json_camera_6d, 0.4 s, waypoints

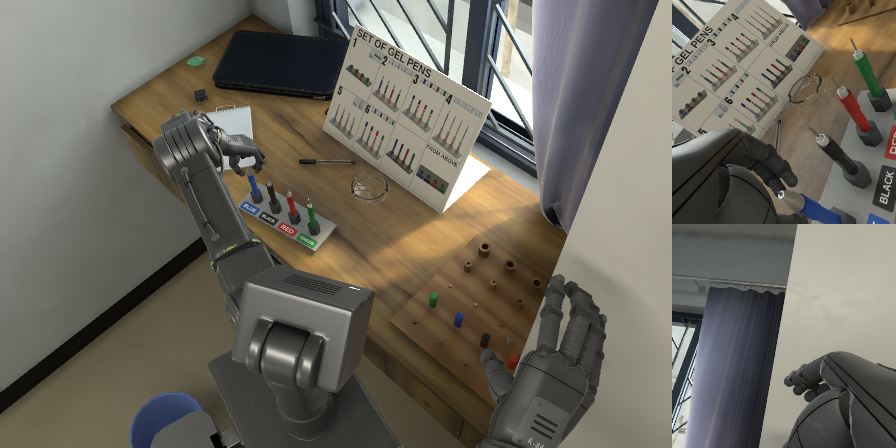R 166 89 564, 13 -50 85, 51 -70 -49, 81, tips 13 -10 103, 18 89 104, 3 90 105, -11 90 102, -24 88 86. L -207 -128 1525, 8 57 82, -92 36 -16, 21, tips 12 -22 104, 20 -56 105, 5 -56 105, -8 -33 54, -18 -33 49. Base. Camera 2165, -8 -57 -82
{"right": {"position": [0.166, 0.089, 0.564], "rotation": [-0.849, -0.501, -0.165, 0.511, -0.703, -0.494], "gripper": 0.081, "thumb": [0.013, -0.010, 0.103], "index": [0.018, 0.089, 0.104], "middle": [0.003, 0.090, 0.105], "ring": [-0.011, 0.090, 0.102], "little": [-0.024, 0.088, 0.086]}, "left": {"position": [-0.207, -0.128, 1.525], "rotation": [0.391, 0.738, -0.550, -0.917, 0.365, -0.162], "gripper": 0.021, "thumb": [0.012, -0.022, 0.104], "index": [0.020, -0.056, 0.105], "middle": [0.005, -0.056, 0.105], "ring": [-0.008, -0.033, 0.054], "little": [-0.018, -0.033, 0.049]}, "base": [0.000, 0.000, 0.000]}

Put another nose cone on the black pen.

{"right": {"position": [0.166, 0.090, 0.563], "rotation": [-0.849, -0.502, -0.167, 0.512, -0.703, -0.494], "gripper": 0.081, "thumb": [0.013, -0.010, 0.103], "index": [0.018, 0.089, 0.104], "middle": [0.003, 0.090, 0.105], "ring": [-0.011, 0.090, 0.102], "little": [-0.024, 0.088, 0.086]}, "left": {"position": [-0.207, -0.127, 1.524], "rotation": [0.920, 0.275, -0.278, -0.383, 0.779, -0.496], "gripper": 0.021, "thumb": [0.012, -0.022, 0.104], "index": [0.020, -0.056, 0.105], "middle": [0.005, -0.056, 0.105], "ring": [-0.008, -0.034, 0.055], "little": [-0.017, -0.033, 0.050]}, "base": [0.000, 0.000, 0.000]}
